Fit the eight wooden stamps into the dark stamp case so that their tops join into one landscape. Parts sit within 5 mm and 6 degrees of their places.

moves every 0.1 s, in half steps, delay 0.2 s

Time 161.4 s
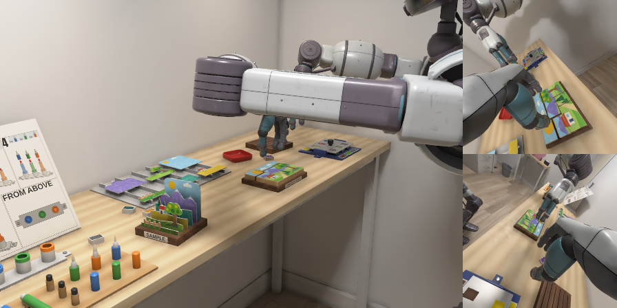C517 R557604693499600500441499419059t521518654i530597655m505597655e677562695 L529606638500600501440501420067t521485653i530399655m506398655e496538508

L452434496e501478493
L470456498
L487482498498500501500
L496492500
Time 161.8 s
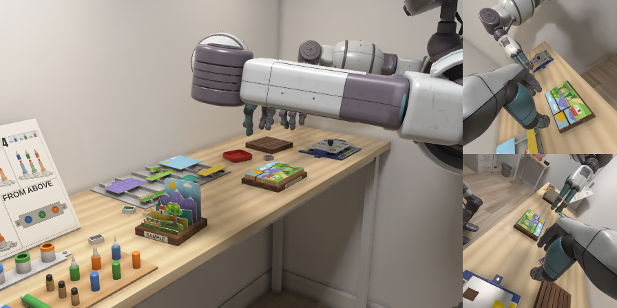C517 R557604693499600500441499419059t521518654i530597655m505597655e677562695 L520593637501600501440501420067t521485653i530399655m506398655e496533506

L500500500
hold
hold
hold
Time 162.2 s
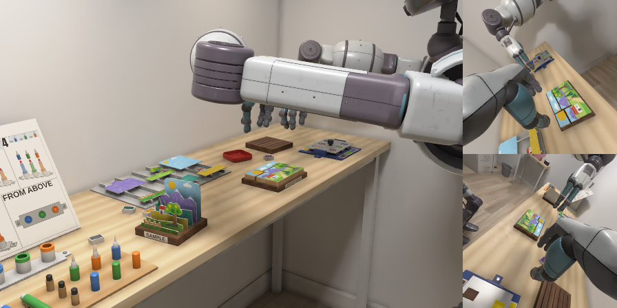C517 R557604693499600500441499419059t521518654i530597655m505597655e677562695 L519592637500600500440500420067t521485653i530399655m506398655e496533506

hold
hold
hold
hold
